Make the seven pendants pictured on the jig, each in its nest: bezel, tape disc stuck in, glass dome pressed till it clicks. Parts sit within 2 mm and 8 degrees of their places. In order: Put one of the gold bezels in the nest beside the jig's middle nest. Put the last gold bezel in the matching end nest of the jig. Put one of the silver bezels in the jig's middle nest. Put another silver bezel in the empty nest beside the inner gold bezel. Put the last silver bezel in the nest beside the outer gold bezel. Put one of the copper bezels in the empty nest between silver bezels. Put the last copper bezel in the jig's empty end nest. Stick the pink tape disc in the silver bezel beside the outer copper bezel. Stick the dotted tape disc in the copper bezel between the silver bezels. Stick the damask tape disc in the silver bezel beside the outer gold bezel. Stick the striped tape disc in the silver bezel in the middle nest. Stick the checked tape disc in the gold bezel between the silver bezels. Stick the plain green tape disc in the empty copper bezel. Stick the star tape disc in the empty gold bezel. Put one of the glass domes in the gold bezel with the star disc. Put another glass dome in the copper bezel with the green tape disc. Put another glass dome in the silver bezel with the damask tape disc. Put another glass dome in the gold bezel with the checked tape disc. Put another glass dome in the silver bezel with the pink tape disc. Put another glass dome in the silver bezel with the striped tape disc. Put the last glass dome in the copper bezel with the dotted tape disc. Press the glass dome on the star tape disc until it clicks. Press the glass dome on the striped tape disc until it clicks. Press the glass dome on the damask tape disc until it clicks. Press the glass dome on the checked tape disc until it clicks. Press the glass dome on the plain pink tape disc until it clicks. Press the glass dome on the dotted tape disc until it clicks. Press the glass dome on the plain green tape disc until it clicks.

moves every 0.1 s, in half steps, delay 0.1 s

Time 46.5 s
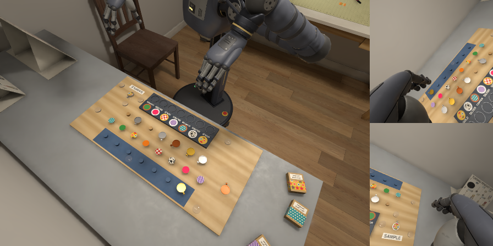C557 R444606429500600500420500439096t515488623i521606624m504606625r487607622l472604602e425571514 L522606362500600500580500561096t515512623i521394624m504394625r487393622l472396602e606602391

hold
B500500502
B500500508
B500500517
B500500526
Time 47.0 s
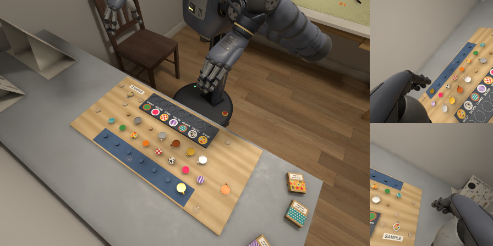C557 R446606427500600500422500438096t515488623i521606624m504606625r487607622l472604602e425571512 L525606362500600500578500562096t515512623i521394624m504394625r487393622l472396602e609602392

L503500500 B500500535
R504500498 L503500500 B500500542
L503500500 B500500549
B500500555
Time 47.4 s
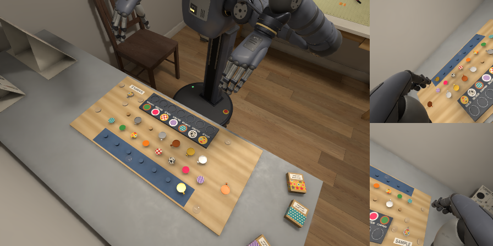C557 R458606416500600500430500429096t515488623i521606624m504606625r487607622l472604602e426571497 L544607361500600500570500571096t515512623i521394624m504394625r487393622l472396602e623603401

B500500561
L502500501 B500500567
B500500572
L503498502 B500500576
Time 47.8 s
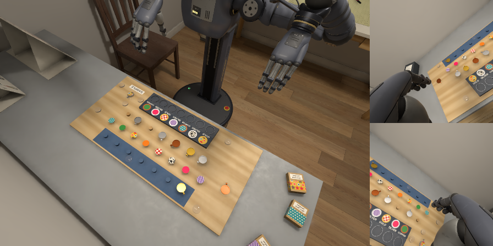C557 R479606402500600500445500416096t515488623i521606624m504606625r487607622l472604602e431571475 L574607365500600500554500584096t515512623i521394624m504394625r487393622l472396602e644603420

B500500579
R502498501 B500500581
L500500500 B500500582
B500500583
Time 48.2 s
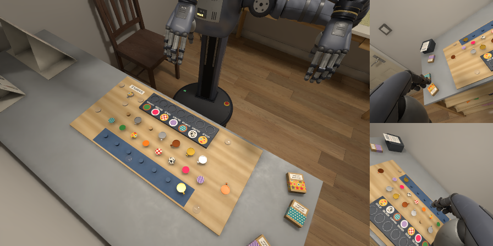C557 R507606391500600500467500406096t515488623i521606624m504606625r487607622l472604602e444571450 L609606378500600500533500594096t515512623i521394624m504394625r487393622l472396602e663603448

R500500500 B500500583
B500500582
B500500580
B500500577
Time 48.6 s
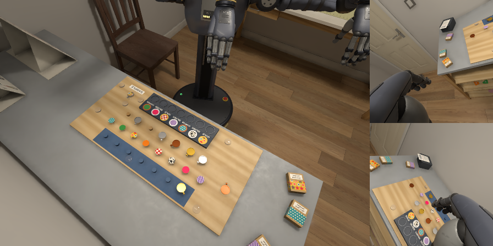C557 R539606386500600500491500400096t515488623i521606624m504606625r487607622l472604602e462571429 L640607399500600500509500600096t515512623i521394624m504394625r487393622l472396602e676603480

B500500573
B500500569
B500500563
R497500500 B500500557
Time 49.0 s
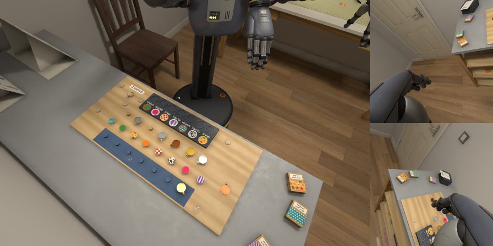C557 R565606389500600500512500401096t515488623i521606624m504606625r487607622l472604602e482571415 L662607423500600500488500599096t515512623i521394624m504394625r487393622l472396602e680603510

B500500550
B500500544
L497500498 B500500536
B500500528
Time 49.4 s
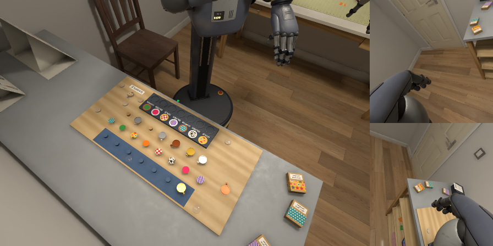C557 R582606394500600500526500403096t515488623i521606624m504606625r487607622l472604602e496571408 L673607440500600500474500597096t515512623i521394624m504394625r487393622l472396602e679603529

B500500519
R496500499 B500500511
L497498498 B502500504
B511500500
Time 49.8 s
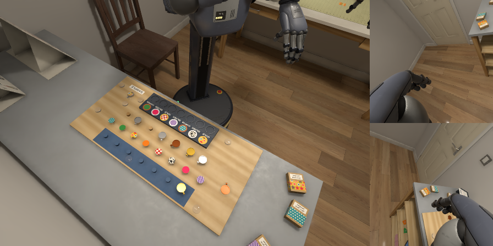C557 R586606396500600500529500404096t515488623i521606624m504606625r487607622l472604602e500571406 L676606445500600500470500596096t515512623i521394624m504394625r487393622l472396602e678603534

B525500499
B539500499
R504506485 B550500499
B557500500
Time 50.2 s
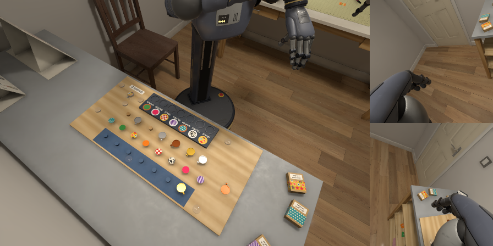C557 R590606381500600500529500404096t515488623i521606624m504606625r487607622l472604602e504571392 L680606431500600500471500596096t515512623i521394624m504394625r487393622l472396602e683602519

B560500500
B559500500
B554500500
B545500500
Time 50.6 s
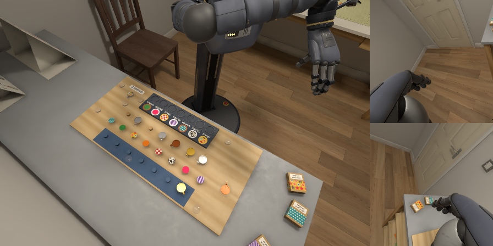C557 R598606356500600500529500404096t515488623i521606624m504606625r487607622l472604602e511571368 L688607406500600500471500596096t515512623i521394624m504394625r487393622l472396602e690602495

B533500500
B519500500
B506500498
B499500492
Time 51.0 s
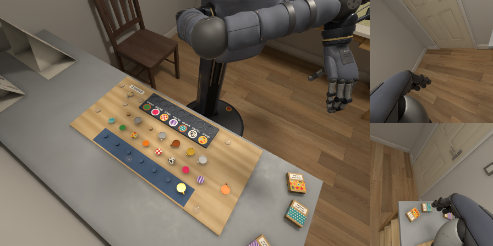C557 R601607346500600500529500404096t515488623i521606624m504606625r487607622l472604602e514571358 L691607396500600501471499596096t515512623i521394624m504394625r487393622l472396602e693602486

B498500483
B500500473
L499502492 B500500464
R498502493 B500500455
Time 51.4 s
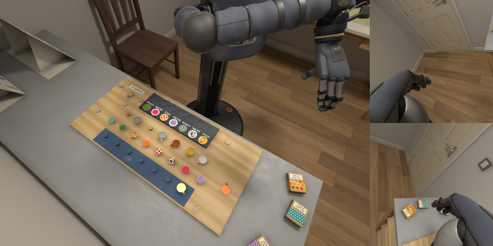C557 R592606345500600500522500402096t515488623i521606624m504606625r487607622l472604602e506571362 L685607387500600500478500598096t515512623i521394624m504394625r487393622l472396602e694602476

B500500447
L496498502 B500500441
R496500502 B500500435
L498500499 B500500429
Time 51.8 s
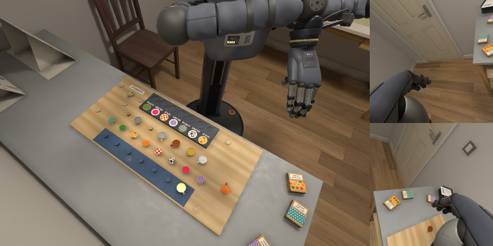C557 R570606340500600500505500400096t515488623i521606624m504606625r487607622l472604602e488571372 L669607366500600500495500600096t515512623i521394624m504394625r487393622l472396602e693602452

B500500425
L497498500 B500500422
B500500419
R499498502 B500500418
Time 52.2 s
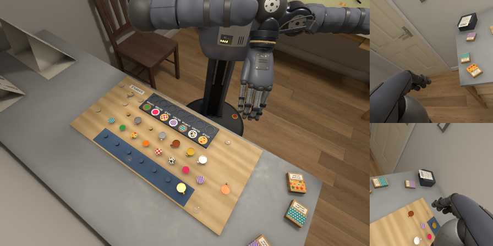C557 R540606340500600500481500402096t515488623i521606624m504606625r487607622l472604602e468571390 L642606342500600500519500598096t515512623i521394624m504394625r487393622l472396602e686601420

B500500418
B500500420
B500500422
B500500426
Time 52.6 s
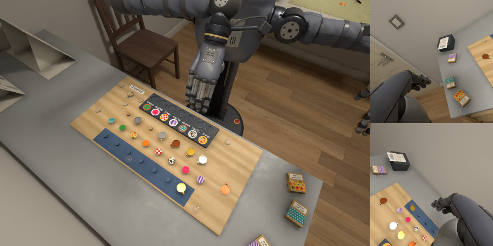C557 R510606347500600500458500409096t515488623i521606624m504606625r487607622l472604602e452571413 L609607324500600500542500591096t515512623i521394624m504394625r487393622l472396602e671601389

B500500430
B500500436
B500500442
B500500450
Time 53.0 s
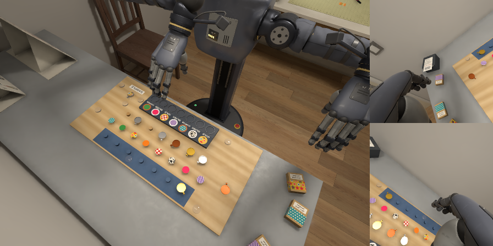C557 R489606357500600500443500418096t515488623i521606624m504606625r487607622l472604602e445571429 L583606317500600500557500582096t515512623i521394624m504394625r487393622l472396602e658601372

B500500458
R503500500 L503500500 B500500466
B500500475
L503500500 B500500484
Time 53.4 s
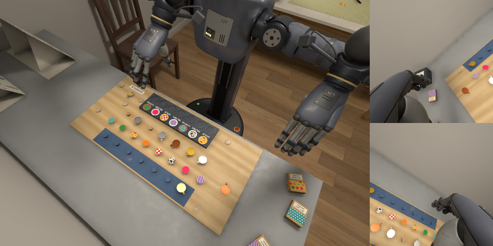C557 R476606366500600500433500426096t515488623i521606624m504606625r487607622l472604602e441571446 L564607314500600500567500574096t515512623i521394624m504394625r487393622l472396602e643602358

R503500500 L504500501
hold
hold
hold
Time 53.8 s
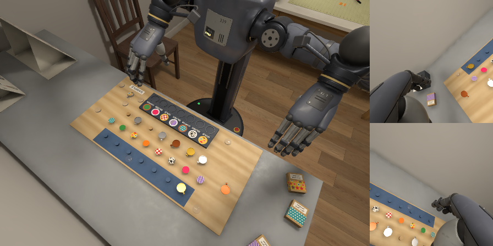C557 R475606366500600500432500427096t515488623i521606624m504606625r487607622l472604602e441571447 L563607314500600500568500574096t515512623i521394624m504394625r487393622l472396602e641603357

hold
hold
Lm500501500
Li498500500m500515500r500508501l500501501
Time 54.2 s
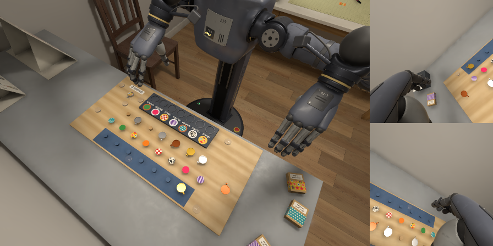C557 R475606366500600500432500426096t515488623i521606624m504606625r487607622l472604602e441571447 L563607314500600500568500574096t515512623i521394624m504394625r487393622l472396602e641603357

Li496500500m500547485r500538496l502520507
Li495500500m501555465r502563471l505552498
Lm502542453r502554450l507563471
Li498500500m502518464r502527451l505542452
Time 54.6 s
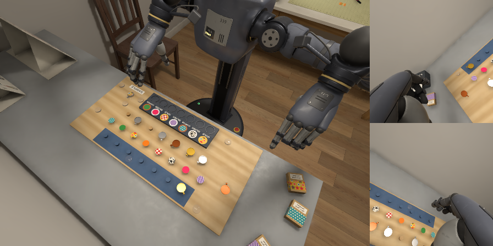C557 R475606366500600500432500426096t515488623i521606624m504606625r487607622l472604602e441571447 L563607314500600500568500574074t515512623i516395624m505451593r489455595l477447600e641603357

Lr501505472
Ll500500482
hold
Rm500499500 Lm500500499r500500499l501500498
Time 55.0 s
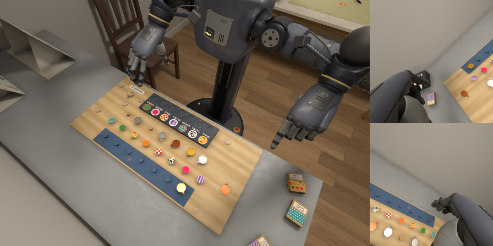C557 R475606366500600500432500426096t515488623i521606624m504606625r487607622l472604602e441571447 L563607314500600500568500574072t515512623i516395624m506456575r490460567l478462561e641603357

Ri498500500m500485500r500492501l500499501
Ri496500500m500453485r500462496l502480507
Ri495500500m501445465r502437471l505448498 Ll500499499
Rm502458453r502446450l507437471
Ri498500500m502482464r502473451l505458452
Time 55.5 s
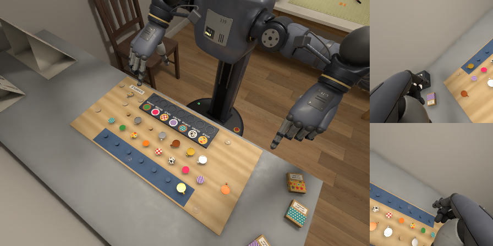C557 R475606366500600500432500426076t515488623i517605624m505554601r488553607l475566607e441571447 L563607314500600500568500574072t515512623i516395624m506456574r490460566l479461560e641603357

Rr501495472
Rl500500482
hold
Rm500500499r500500499l501500498
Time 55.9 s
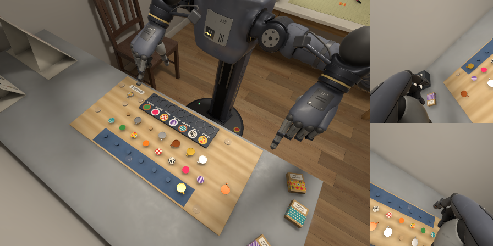C557 R475606366500600500432500426072t515488623i516605624m506544575r490540567l478538561e441571447 L563607314500600500568500574072t515512623i516395624m506456574r490460566l479461559e641603357

L498502499
L498506496502498501500
Rl500501499 L499512492505494504500
L499518489506492505500
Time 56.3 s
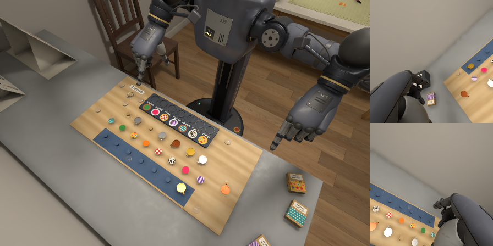C557 R475606367500600500432500426072t515488623i516605624m506544574r490540566l479539560e441571447 L563608313499600502566500575072t515512623i516395624m506456574r490460566l479461559e641603356

L496524486508492506500
Re500500500 L492528484508490506500e494522495
L489534481509488507500e490526490
L485538480512488507500e490528490
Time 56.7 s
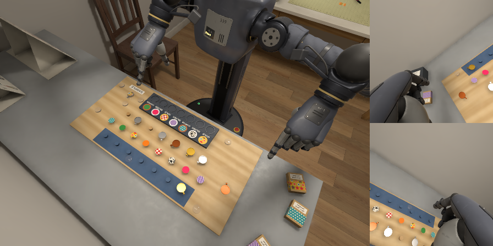C557 R475606366500600500432500426072t515488623i516605624m506544574r490540566l479539559e441571447 L561614310494599508561498579072t515512623i516395624m506456574r490460566l479461559e640608355

L482544481512488507500e487528490
L475546480512488507500e484530488
L468552482514488508500
L461554485512488507500
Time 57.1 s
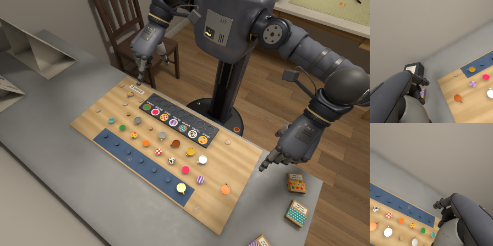C557 R475606366500600500432500426072t515488623i516605624m506544574r490540566l479539559e441571447 L556624306487598517554492584072t515512623i516395624m506456574r490460566l479461559e637614353

L454556484513488506500e469530481
L447556486515488504500e466524478
L442556490513490503500e465518477
L437556493509492502500e462518477
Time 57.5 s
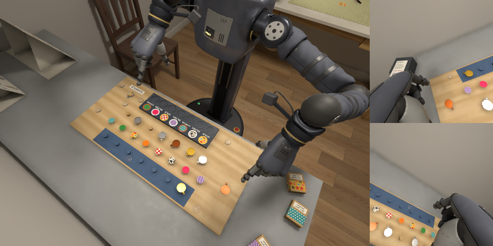C557 R475606366500600500432500426072t515488623i516605624m506544574r490540566l479539559e441571447 L544637303482595526547485587072t515512623i516394624m506456574r490460566l479461559e629620348

L430554498507492501500e457514476
L428550501506494499500e451510474
L428546504505494497500e451504474
L428544504501496496500e447496473
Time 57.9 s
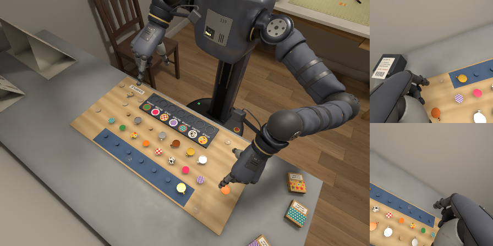C557 R475606366500600500432500426072t515488623i516605624m506544574r490540566l479539559e441571447 L529648303482594530542480588072t515512623i516394624m506456574r490460566l479461559e619622342

L429540505498496493500e450490476
L433534508495496493500e449486477
L437530506493496492500e452482480
L443526504493498492500e449476480
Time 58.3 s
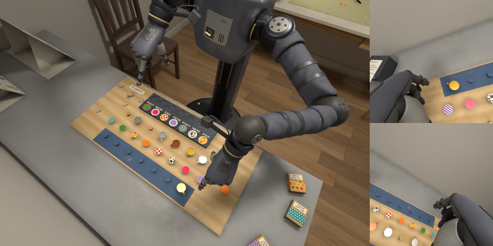C557 R475606366500600500432500427072t515488623i516605624m506544574r490540566l479539559e441571447 L514655305486595527539480590072t515512623i516394624m506456574r490460566l479461559e607619337

L449522500491498493500e452472483
L456516498486498492500e457474486
L463512496486498492500e460472489
L468508492486498492500e462466490
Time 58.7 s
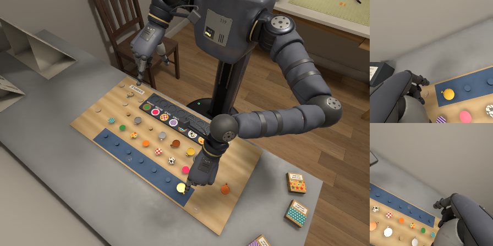C557 R475606366500600500432500427072t515488623i516605624m506544574r490540566l479539559e441571447 L505659304492598519537485592072t515512623i516394624m506456574r490460566l479461559e597613334

L473506489485498493500e465470493
L479502488485498493500e471472495
L483500489487498494500e475470496
L489498488487498494500e477476497
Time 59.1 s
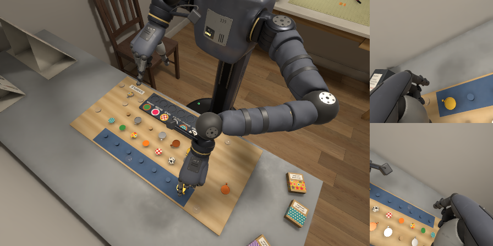C557 R475606366500600500432500426072t515488623i516605624m506544574r490540566l479539559e441571447 L500660301497600508535493594072t515512623i516394624m506456574r490460566l479461559e591607333

Re500498500 L492496488489498494500e481478498
L493498489491498495500e487480500
L496498492494498498500e490486500
L497496495496498499500e497490500
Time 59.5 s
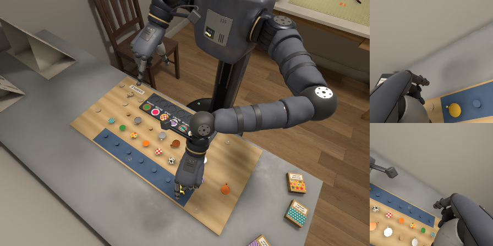C557 R475606366500600500432500427072t515488623i516605624m506544574r490540566l479539559e441571447 L499660298500600501533499594072t515512623i516394624m506456574r490460566l479461559e587603333

Le497494500
hold
L500500500
hold
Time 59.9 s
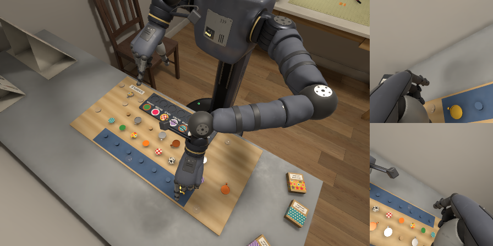C557 R475606366500600500432500427072t515488623i516605624m506544574r490540566l479539559e441571447 L498660298500600500533500595072t515512623i516394624m506456574r490460566l479461559e587602333

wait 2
R506504499500500497500
R512510497500502490500
R522518495499504482500e498502499
R533526493500506472500e497504500
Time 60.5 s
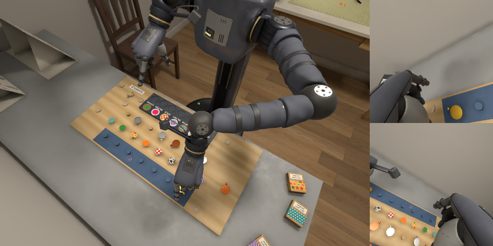C557 R477608366505600500432504427072t515488623i516605624m506544574r490540566l479539559e441572446 L498660298500600500533500595072t515512623i516394624m506456574r490460566l479461559e587602333

R545532495499508463500e495512496
R555536492500512454500e494518495
R565536493502516446500e495518493
R573532492507522437500e495520493
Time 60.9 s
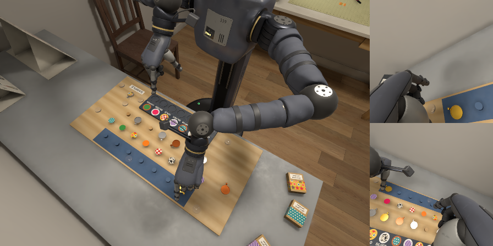C557 R489615364534594498430524432072t515488623i516606624m506544574r490540566l479539559e440575445 L498660298500600500533500595072t515512623i516394624m506456574r490460566l479461559e587602333

R580526492510528429500e495522493
R584520490514536422500e493528492
R586510489520542417500e493530492
R581500482528550410500e493532492
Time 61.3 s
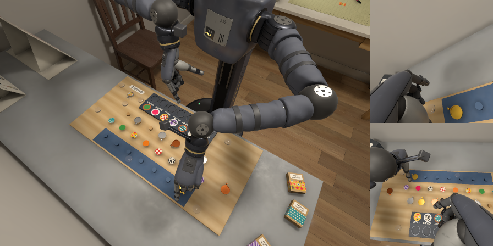C557 R508619362577563491441565452072t515488623i516606624m506544574r490540566l479539559e439580443 L498660298500600500533500595072t515512623i516394624m506456574r490460566l479461559e587602333

R571490475537558405500e493534492
R556482465545564401500e491536495
R536480455554568397500e492540494
R515482446562572396500e492544494
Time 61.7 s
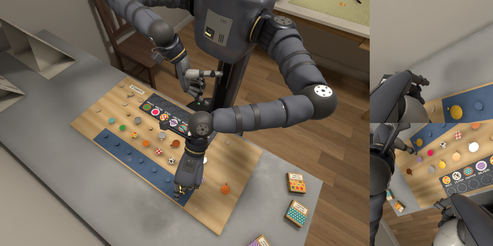C557 R523614354592506461491599494072t515488623i516606624m506544574r490540566l479539559e437587442 L498659298500600500533500595072t515512623i516394624m506456574r490460566l479461559e587602333

R491492437570576395500e492540497
R471508431577578393500e495544493
R449532429581578391500e494544498
R435554433583580392500e496542499
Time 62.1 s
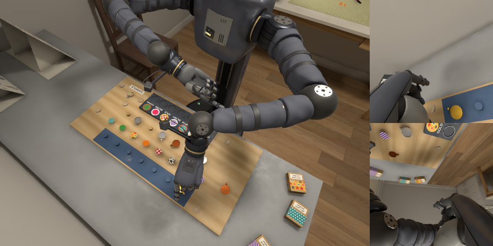C557 R518613338547483413570567524072t515488623i516606624m506544574r490540566l479539559e437596440 L498659298500600500533500595072t515512623i516394624m506456574r490460566l479461559e587602333

R426572442584578398500
R432578454577576403500
R443576462570572412500
R461566472561566423500
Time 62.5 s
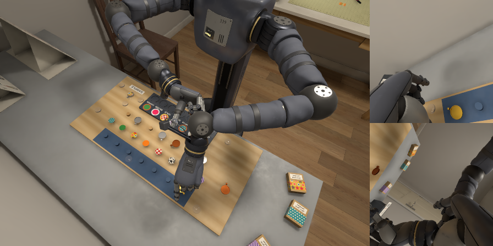C557 R501630326492527404599491489072t515488623i516606624m506544574r490540566l479539559e438604438 L498660298500600500533500595072t515512623i516394624m506456574r490460566l479461559e587602333

R480550477554558435500
R497538485548552446500e528500471
R509530492543546455500
R518528499541540461500
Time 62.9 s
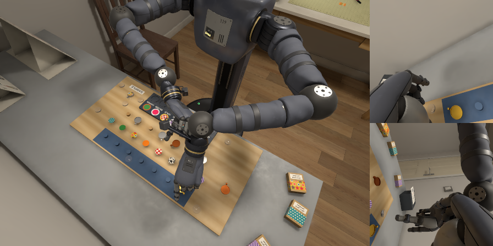C557 R497642323478568430572463441072t515488623i516606624m506544574r490540566l479539559e443604432 L498660298500600500533500595072t515512623i516394624m506456574r490460566l479461559e587602333

R523528506540536465500
R529528515540534468500
R529528521540532473500
R527528524538530474500
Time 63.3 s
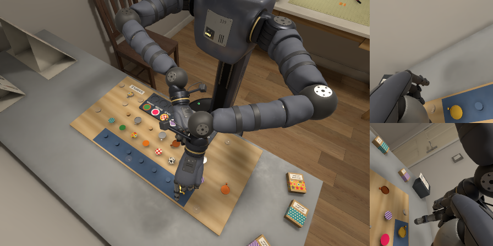C557 R502650326484590460544470415072t515488623i516606624m506544574r490540566l479539559e450602427 L498660298500600500533500595072t515512623i516394624m506456574r490460566l479461559e587602333

R523528526537532476500
R514528524535534479500
R505524519528532484500
R500520516523528487500e515498491
